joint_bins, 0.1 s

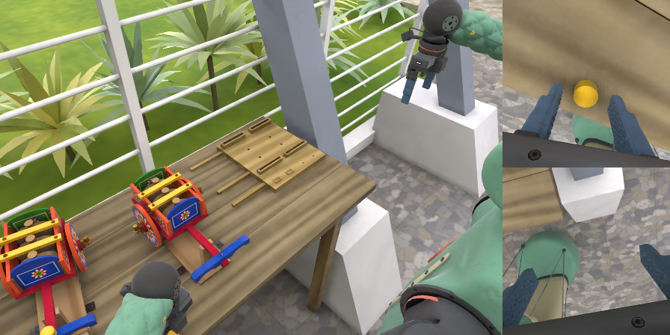R joints 127 86 -96 134 -66 110 -128, 450 -438 302, 0 0 -100, 0 -100 0, 110. L joints 106 86 -116 137 -97 83 64, 484 418 9, 0 0 -100, 22 -98 0, 50. Torso joints 554. Base. Camera 103 526 833, 54 -50 -67, -68 -73 0

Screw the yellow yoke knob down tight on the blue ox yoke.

128 128 128 128 128 128 128 255 127 128 127 128 127 127 128 115 128 128 128 128
